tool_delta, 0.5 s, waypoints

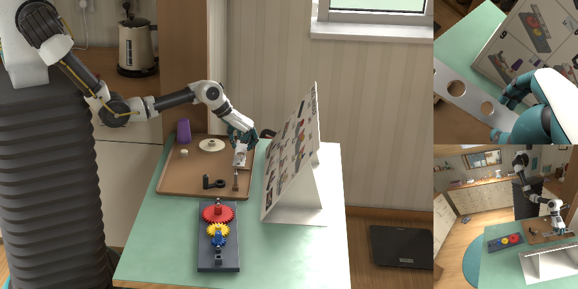R 84 1073 1851, 0 100 0, 99 0 -12, 32, tips 15 24 124, 24 71 125, 7 71 125, -10 41 57, -22 41 51. Base. Camera 1130, 0 50 87, 100 0 0

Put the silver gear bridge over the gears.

R476494402500500467485t502523494i498487497m499489497r499502499l500500500 B500500500
